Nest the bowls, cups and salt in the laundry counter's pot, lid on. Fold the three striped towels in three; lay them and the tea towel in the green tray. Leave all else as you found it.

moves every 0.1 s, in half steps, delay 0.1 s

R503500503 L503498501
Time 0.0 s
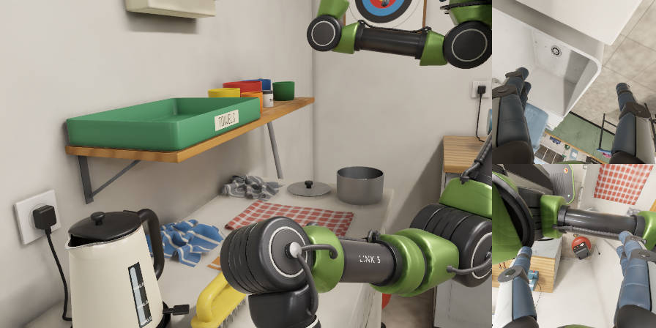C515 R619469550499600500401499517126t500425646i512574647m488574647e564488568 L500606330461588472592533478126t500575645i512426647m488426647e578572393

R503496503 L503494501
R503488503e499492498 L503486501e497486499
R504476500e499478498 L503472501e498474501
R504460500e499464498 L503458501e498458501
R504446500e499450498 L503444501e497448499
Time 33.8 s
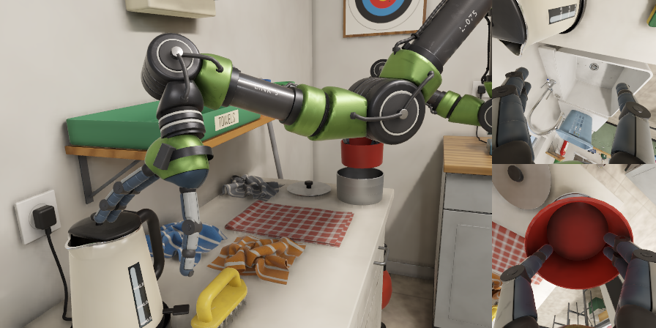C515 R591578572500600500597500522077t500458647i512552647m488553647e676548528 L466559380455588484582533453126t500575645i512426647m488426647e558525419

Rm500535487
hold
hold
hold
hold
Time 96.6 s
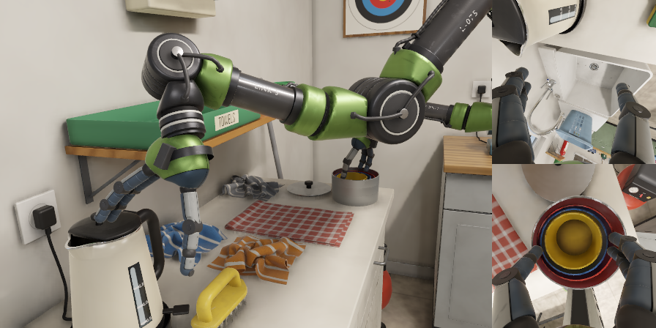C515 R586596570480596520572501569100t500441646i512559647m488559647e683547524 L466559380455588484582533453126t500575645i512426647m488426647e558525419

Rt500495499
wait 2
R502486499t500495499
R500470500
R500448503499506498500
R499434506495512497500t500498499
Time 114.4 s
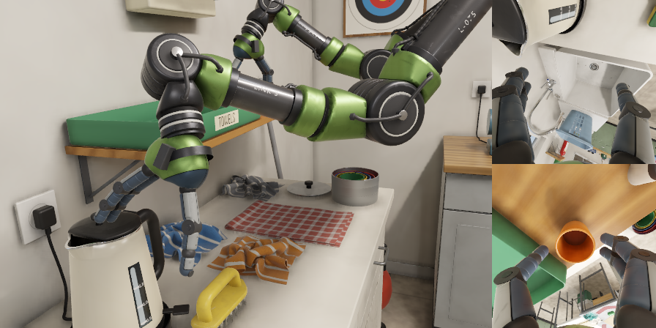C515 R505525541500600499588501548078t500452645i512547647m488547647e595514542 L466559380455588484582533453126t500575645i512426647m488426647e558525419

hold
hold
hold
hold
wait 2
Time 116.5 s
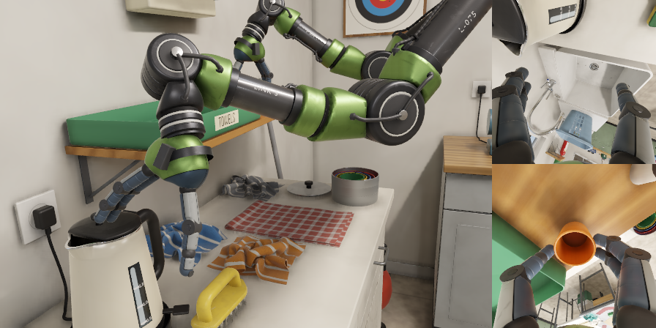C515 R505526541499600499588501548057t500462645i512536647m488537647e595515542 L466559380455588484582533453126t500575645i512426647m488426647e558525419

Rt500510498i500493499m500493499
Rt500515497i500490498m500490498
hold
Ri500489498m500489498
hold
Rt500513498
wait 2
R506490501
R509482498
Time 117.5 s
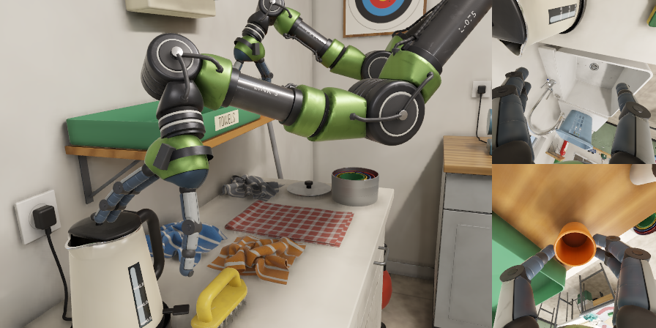C515 R505526541499600499588501548054t500464645i512535646m488536647e595515542 L466559380455588484582533453126t500575645i512426647m488426647e558525419

R518470496
R529464495501500502500
R552468495504500505500
R575476495505500509500
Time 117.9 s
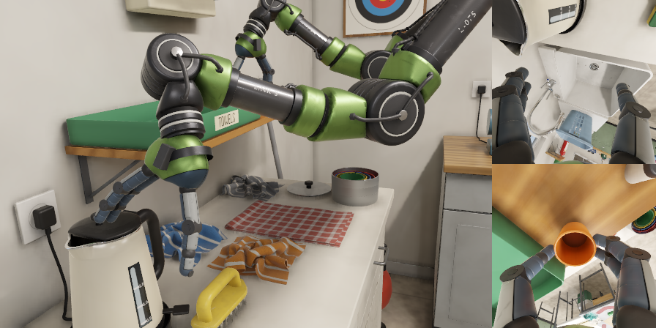C515 R507522540499600499588501548054t500464645i512535646m488536647e596515542 L466559380455588484582533453126t500575645i512426647m488426647e558525419

R595486494506500511500
R609492496504500512500
R612498500506500511500
R615504506506500511500
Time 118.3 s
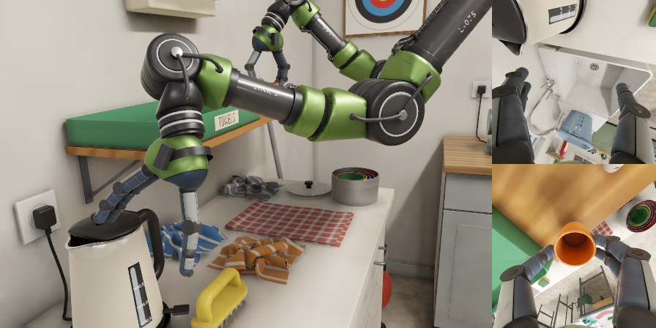C515 R521520539493600502587505548054t500464645i512535646m488536647e605525540 L466559380455588484582533453126t500575645i512426647m488426647e558525419

R614512515505500509500
R611516522503500508500
R609520526502500506500
R609524529504500505500
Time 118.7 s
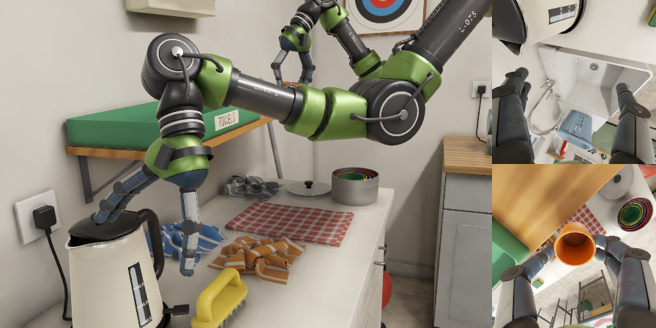C515 R537521541487599505587509549054t500464645i512535646m488536647e618534540 L466559380455588484582533453126t500575645i512426647m488426647e558525419

R603534534
R595544540
R583556544499500498500
R575566550499502496500
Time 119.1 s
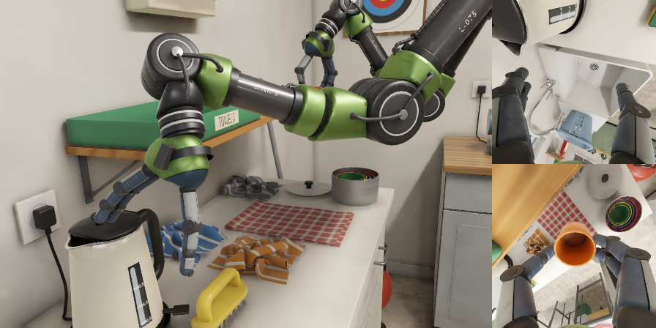C515 R551526545485599506587510549054t500464645i512535646m488536647e628540541 L466559380455588484582533453126t500575645i512426647m488426647e558525419

R569572552498500494500
R565574553497500492500
R563574554497500492500
R562574553497500492500
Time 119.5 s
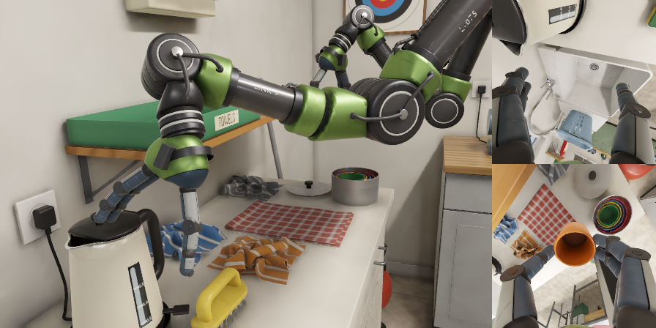C515 R563538553488599505587508549054t500464645i512535646m488536647e645546541 L466559380455588484582533453126t500575645i512426647m488426647e558525419

R564576552497500492500
R562576550497500492500
R558578548497500492500
R553582545
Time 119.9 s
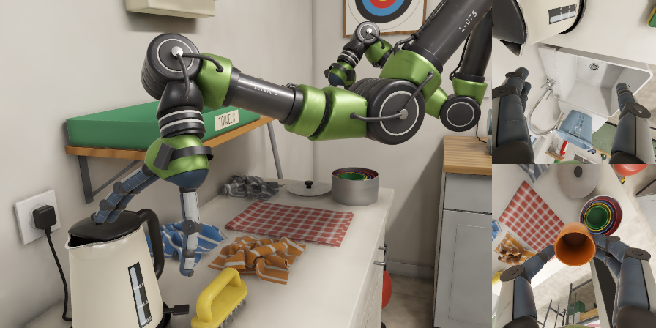C515 R572548560491600503587506548054t500464645i512535646m488536647e654548540 L466559380455588484582533453126t500575645i512426647m488426647e558525419

R544584537498500494500
R536588530498500494500
R530588525498500494500
R527590522498500494500
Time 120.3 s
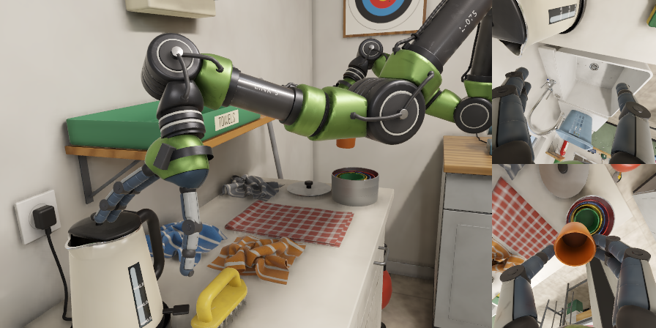C515 R579563566495600501587504548054t500464645i512535646m488536647e664549536 L466559380455588484582533453126t500575645i512426647m488426647e558525419

R527590522498502494500
R526586520498502494500
R524574517
R518556514499500496500
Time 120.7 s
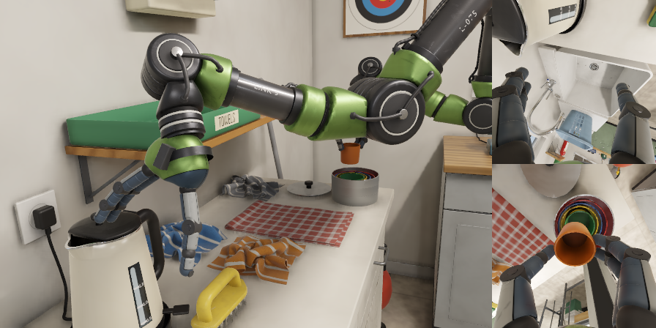C515 R583575569498600500588502548054t500464645i512535646m488536647e668549534 L466559380455588484582533453126t500575645i512426647m488426647e558525419

R512534509
R507518505
hold
hold
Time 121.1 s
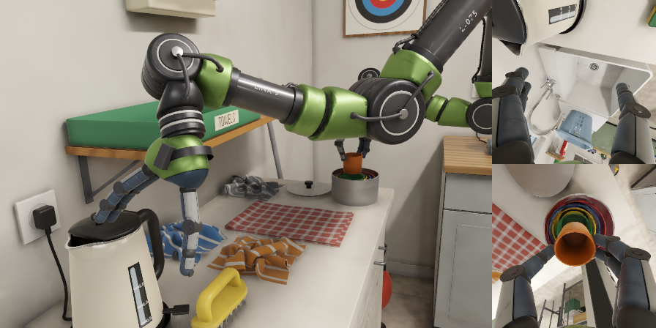C515 R584583571500600499588500548054t500464645i512535646m488536647e669549533 L466559380455588484582533453126t500575645i512426647m488426647e558525419

hold
hold
R506506501
R506514501
R506526501
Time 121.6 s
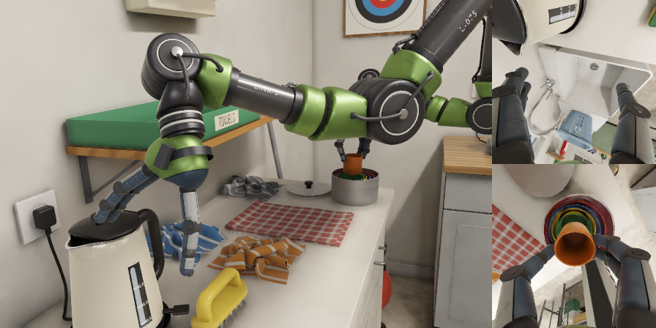C515 R585584571500600499588500548054t500464645i512535646m488536647e670549532 L466559380455588484582533453126t500575645i512426647m488426647e558525419

R504534502
R504538502
R504542502
R503542500
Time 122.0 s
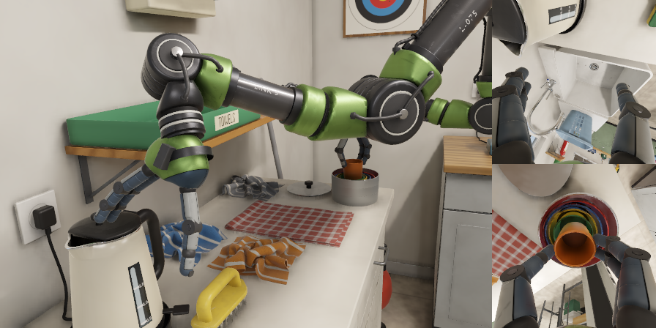C515 R585590571500600499588500548054t500464645i512535646m488536647e671549532 L466559380455588484582533453126t500575645i512426647m488426647e558525419

R503542500500500503500
R503536500
R503528500
R503516500
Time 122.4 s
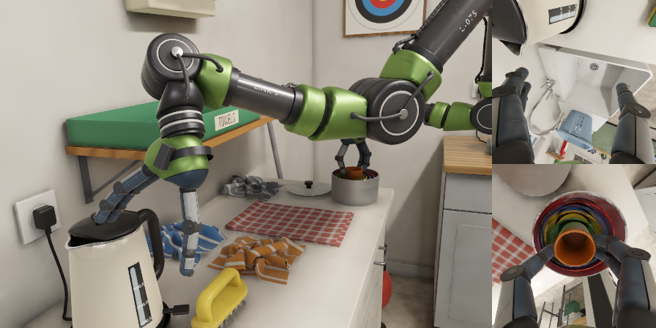C515 R585595571500600499588501548054t500464645i512535646m488536647e672549531 L466559380455588484582533453126t500575645i512426647m488426647e558525419

R503508500500500500500
hold
hold
hold
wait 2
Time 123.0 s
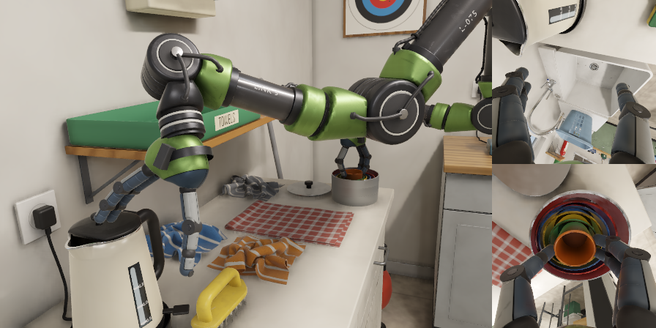C515 R585597571500600499588501548056t500463645i512536646m488536647e672549531 L466559380455588484582533453126t500575645i512426647m488426647e558525419

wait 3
R501500502t500507499i500494499m500494499
Rt500499500i500499500m500499500
Rt500498500i500502500m500502500
Rt500497500i500503500m500503500
Rt500497500i500504500m500504500
Rt500497500i500504500m500504500
Rt500497500m500502500
hold
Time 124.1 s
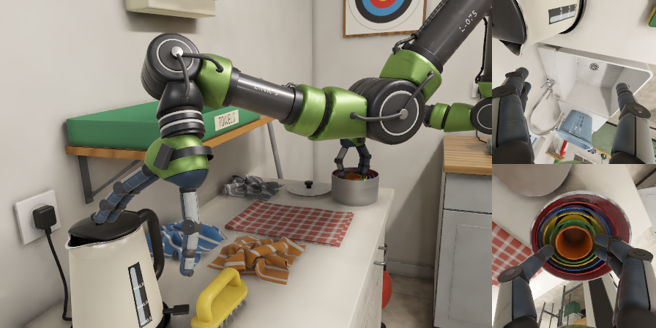C515 R585597571500600499588501548062t500460645i512539646m488540647e672549531 L466559380455588484582533453126t500575645i512426647m488426647e558525419

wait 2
R503486500
R503468500
R502446499
R500430500
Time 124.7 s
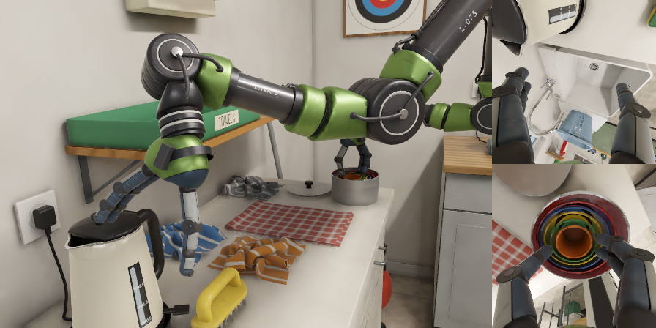C515 R585594571500600499588501548065t500458645i512540646m488541647e671549531 L466559380455588484582533453126t500575645i512426647m488426647e558525419

R497420500
R496418501
R494430499
R496444501
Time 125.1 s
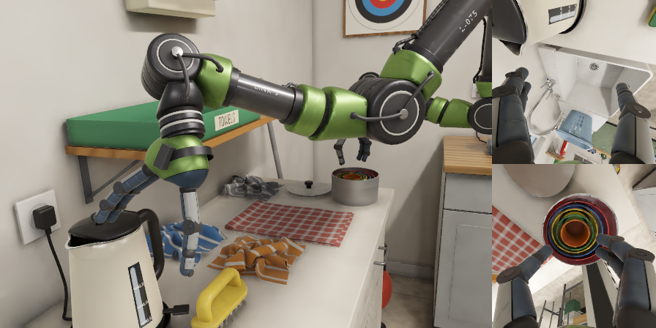C515 R584582571499600499588501548065t500458645i512540646m488541647e669549533 L466559380455588484582533453126t500575645i512426647m488426647e558525419

R500466500
hold
hold
hold
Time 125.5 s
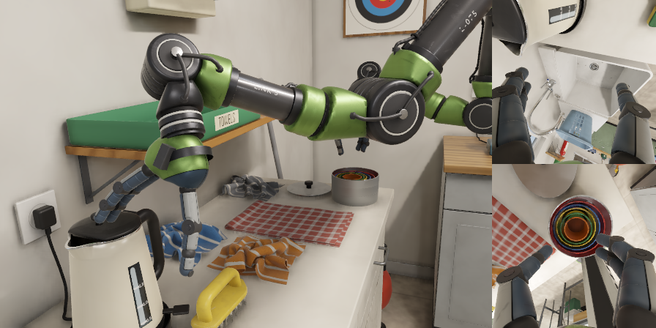C515 R583577570500600499588501548065t500458645i512540646m488541647e668549534 L466559380455588484582533453126t500575645i512426647m488426647e558525419

hold
R499476498500502503500t500505501i500496500m500496500
R496448498502504506500i500495500m500495500
R489412496503506510500i500495500m500495500
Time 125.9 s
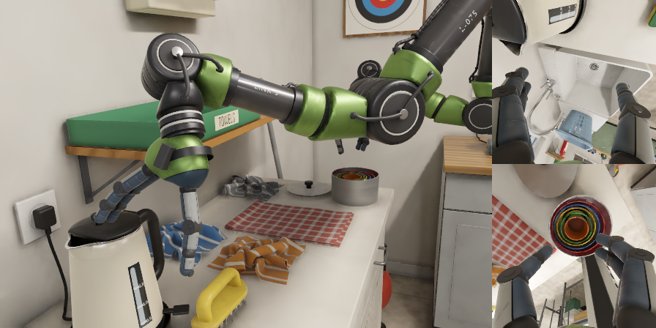C515 R583576570499600499588501548062t500460645i512539646m488539647e668549534 L466559380455588484582533453126t500575645i512426647m488426647e558525419

R487386493506508513500t500501500i500499500m500499500
R483370491507510515500t500505499i500496500m500496500
R478362492507510515500t500502500i500498500m500498500
R471362492507508515500t500505499i500496499m500496499
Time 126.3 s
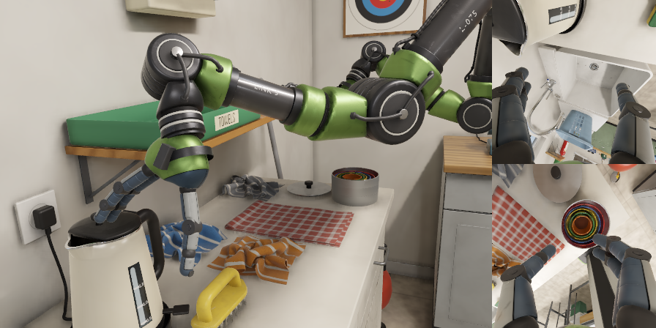C515 R580556569491600503590506543052t500465645i512535647m488535647e663549537 L466559380455588484582533453126t500575645i512426647m488426647e558525419

R459364494507506515500t500499500i500499500m500499500
R449368494506504513500t500499500
R439372494506502513500
R431376493504502512500
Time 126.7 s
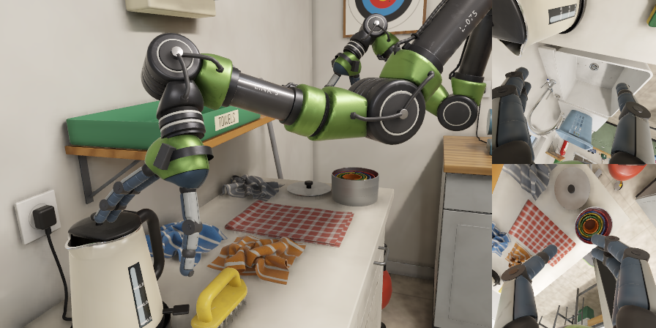C515 R572535568484598507590512541051t500465645i512534646m488534647e648546544 L466559380455588484582533453126t500575645i512426647m488426647e558525419

R422384495503500510500
R406404500501500504500
R390428505499500498500
R375456509497500492500
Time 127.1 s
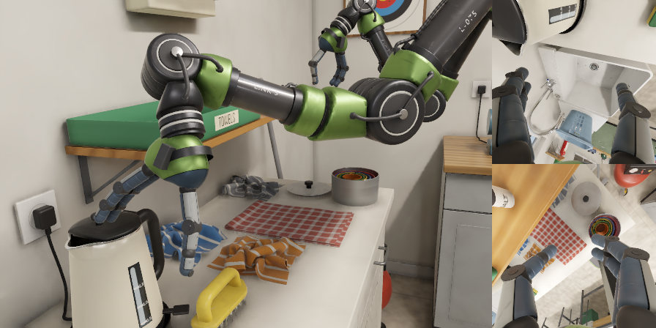C515 R558519568481598509590514541052t500465645i512534646m488534647e629539551 L466559380455588484582533453126t500575645i512426647m488426647e558525419

R366478514494500489500
R363494517493500488500
R366502517493500488500
R374512518493500488500
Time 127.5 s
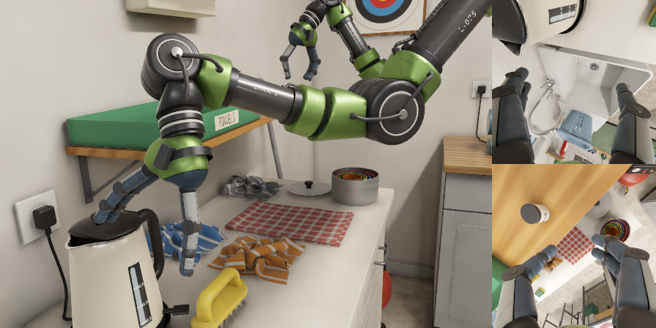C515 R539517570487599506591510541052t500465645i512534646m488534647e616531554 L466559380455588484582533453126t500575645i512426647m488426647e558525419

R388520517493500485500
R411534517493500485500
R434542514492500486500
R460546511494500489500
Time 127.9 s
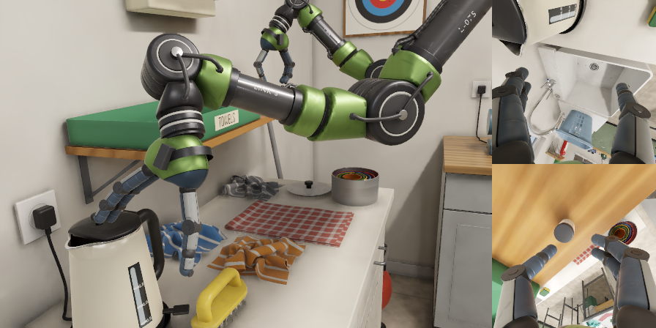C515 R521521573497600501592502540052t500465645i512534646m488534647e603519557 L466559380455588484582533453126t500575645i512426647m488426647e558525419

R478542507
R492534506
R500524503
hold
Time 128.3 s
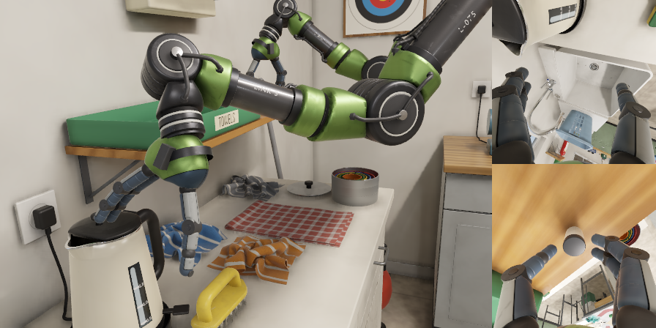C515 R517527574500600499592500540052t500465645i512534646m488534647e602519557 L466559380455588484582533453126t500575645i512426647m488426647e558525419

hold
hold
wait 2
Rt500505500i500495500m500495500
hold
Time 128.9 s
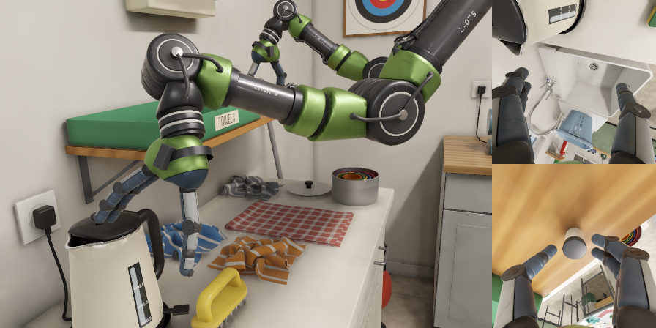C515 R517528574500600499592501540051t500465645i512534646m488534647e603519557 L466559380455588484582533453126t500575645i512426647m488426647e558525419

Ri500495500m500495500
Rt500505500i500495500m500495500
Rt500505500i500495500m500495500
Rt500505500i500495500m500495500
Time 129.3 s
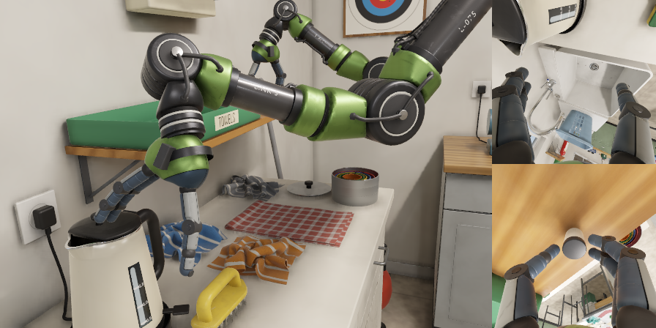C515 R517528574500600499592501540041t500470645i512529647m488529647e603519557 L466559380455588484582533453126t500575645i512426647m488426647e558525419

Rt500505500i500495500m500495500
Rt500505500i500495500m500495500
Rt500505500i500495500m500495500
Rt500501500i500499500m500499500
Rt500504499i500497499m500497499
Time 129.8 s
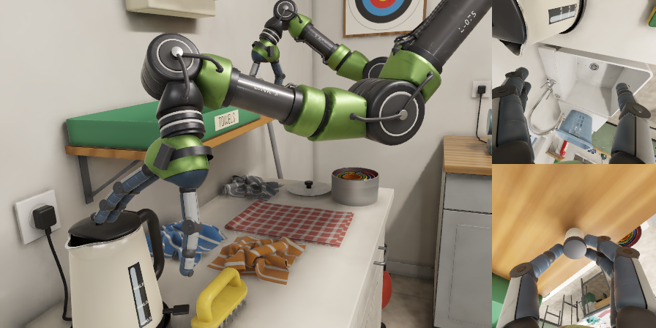C515 R517528574500600499592501540030t500476646i512523647m488523647e603519557 L466559380455588484582533453126t500575645i512426647m488426647e558525419

Rt500508497i500494498m500494498
Rt500511496i500492497m500492497
hold
Rt500511497i500491498m500491498
Rt500510497
hold
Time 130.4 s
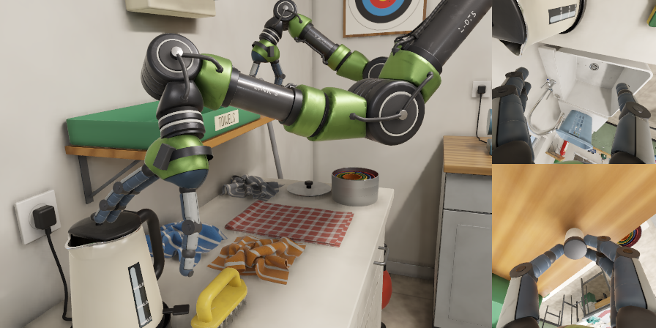C515 R517528574500600499592501540027t500478645i512522646m488522646e603519557 L466559380455588484582533453126t500575645i512426647m488426647e558525419

hold
R506492501
R507484499
R515472496
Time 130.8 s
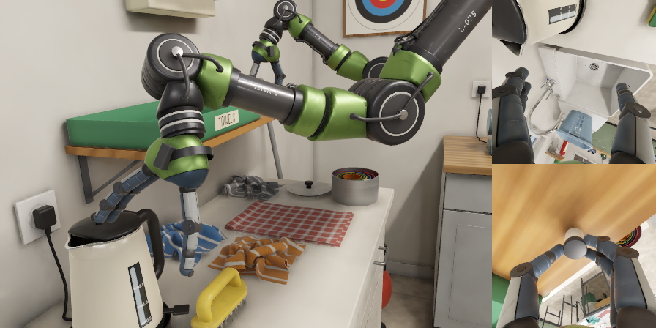C515 R518528574500600499592501540027t500478645i512522647m488522647e603519557 L466559380455588484582533453126t500575645i512426647m488426647e558525419

R526464495500500503500
R547468488501500504500
R568474487503500508500
R586484483505500509500
